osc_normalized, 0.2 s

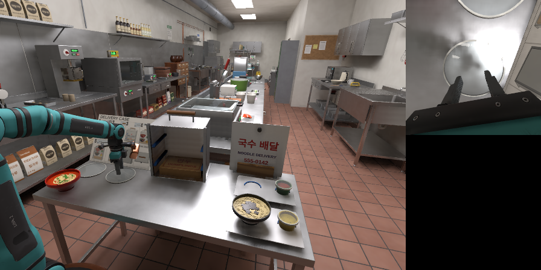R 548 -120 40, 0 0 -100, 99 16 0, 50. Base. Camera -412 -630 634, 93 5 -36, 6 -100 1

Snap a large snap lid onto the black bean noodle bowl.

[0.000, 0.001, -0.071, 0.000, 0.000, 0.000, 0.08, 0.000, 0.000, 0.000]
